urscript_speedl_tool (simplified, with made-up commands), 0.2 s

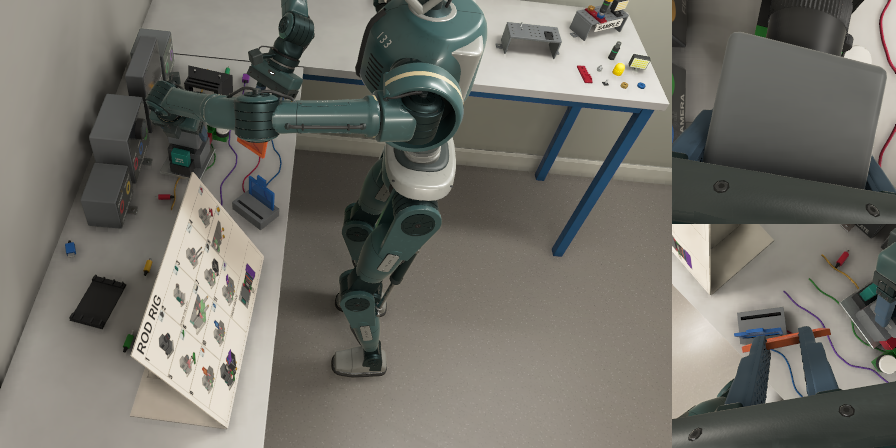R -79 974 1097, -36 85 -38, -81 -8 58, 26. L -263 1124 1184, 10 89 45, 98 0 -21, 82. Base. Camera 1226, 8 77 63, 100 -10 0

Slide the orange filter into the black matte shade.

right: speedl(in_tool([-0.099, 0.156, -0.115, 0.21, -0.03, -0.49]), a=5)
right: rq_move(222)
left: speedl(in_tool([0.000, 0.000, 0.000, 0.00, 0.00, 0.00]), a=5)
left: rq_move(95)
set_base([0.000, 0.000, 0.00])
